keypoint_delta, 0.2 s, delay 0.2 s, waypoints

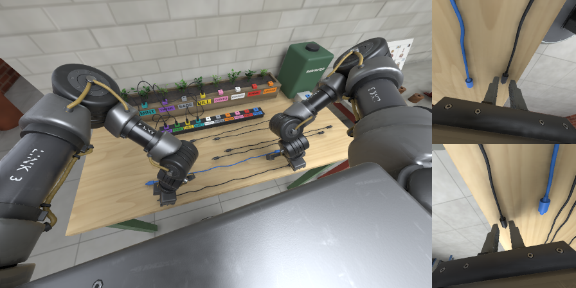R 349 599 298, 41 91 11, -26 0 96, 22. L -213 598 146, -41 91 -11, 26 0 -96, 22. Base. Camera 629, 0 83 56, 100 0 0

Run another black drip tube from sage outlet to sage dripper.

R501513500498501500498500500 L500515500501499500501499500 B500500500
